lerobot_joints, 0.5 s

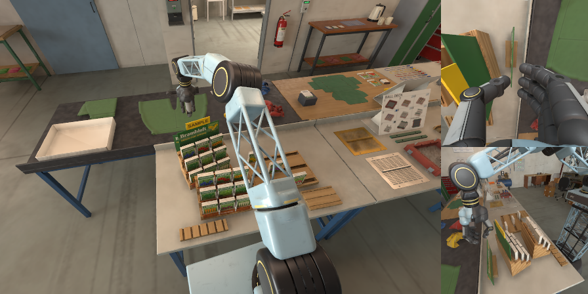R joints 4 60 23 53 -22 66 19, 968 92 368, 7 0 -100, 100 -6 7, 15, tips 0 -20 176, 30 18 178, 0 18 178, -30 18 178. Torso joints 717. Base. Camera 17 181 1068, 66 -19 -73, -28 -96 0
{"j1.pos": 3.7, "j2.pos": 60.4, "j3.pos": 22.5, "j4.pos": 53.4, "j5.pos": -21.9, "j6.pos": 65.5, "j7.pos": 19.3, "grip.pos": 10, "thumb_x.pos": 0.0, "thumb_y.pos": -20.4, "thumb_z.pos": 175.5, "index_x.pos": 30.3, "index_y.pos": 17.8, "index_z.pos": 178.1, "middle_x.pos": 0.0, "middle_y.pos": 17.9, "middle_z.pos": 178.1, "ring_x.pos": -30.3, "ring_y.pos": 18.1, "ring_z.pos": 178.1, "t1.pos": 717.0, "forward.pos": 0.0, "left.pos": 0.0, "turn_left.pos": 0.0}

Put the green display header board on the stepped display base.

{"j1.pos": 3.4, "j2.pos": 67.5, "j3.pos": 21.5, "j4.pos": 54.5, "j5.pos": -24.3, "j6.pos": 57.1, "j7.pos": 20.8, "grip.pos": 10, "thumb_x.pos": 0.0, "thumb_y.pos": -20.4, "thumb_z.pos": 175.6, "index_x.pos": 30.3, "index_y.pos": 17.9, "index_z.pos": 177.4, "middle_x.pos": 0.0, "middle_y.pos": 17.8, "middle_z.pos": 178.1, "ring_x.pos": -30.3, "ring_y.pos": 18.0, "ring_z.pos": 178.1, "t1.pos": 716.1, "forward.pos": 0.1, "left.pos": 0.0, "turn_left.pos": 0.0}
